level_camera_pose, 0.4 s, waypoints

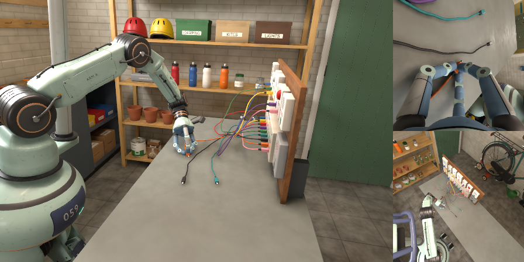R -22 460 955, 20 61 -77, -78 -37 -50, 5, tips 0 -13 146, 5 3 145, -11 8 146. Base. Camera 477, 1 36 93, 100 -3 0
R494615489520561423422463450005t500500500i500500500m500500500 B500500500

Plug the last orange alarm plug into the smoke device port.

R494614489519561423422461450000t500507497i494496496m509493495
